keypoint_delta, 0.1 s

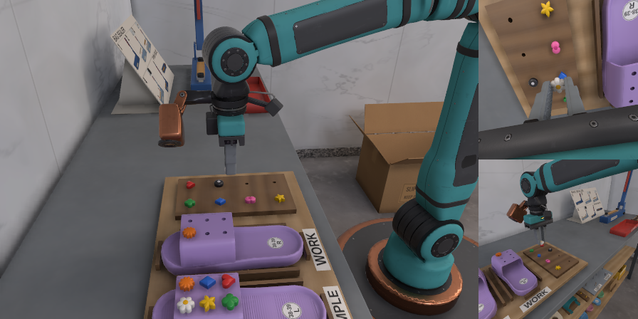R -18 389 644, 0 100 1, 9 1 -100, 20. Camera 512, 0 50 86, 100 0 0

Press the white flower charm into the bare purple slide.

R474490451502501478498500518
